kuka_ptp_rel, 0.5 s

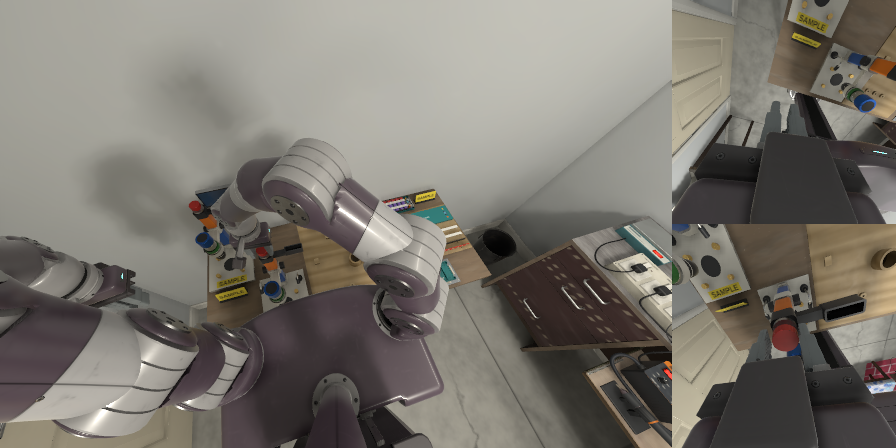R joints -49 22 28 88 0 42 54, 333 120 310, 0 0 -100, -9 -100 0, 41. L joints 47 0 0 135 0 45 -39, 231 372 416, 1 0 -100, 14 -99 0, 13. Torso joints 915. Base. Camera 6 -17 926, 50 -14 -86, -27 -96 0

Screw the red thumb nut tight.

R: PTP_REL {A1 0.19, A2 0.00, A3 0.01, A4 0.04, A5 0.18, A6 -0.05, A7 -59.30}
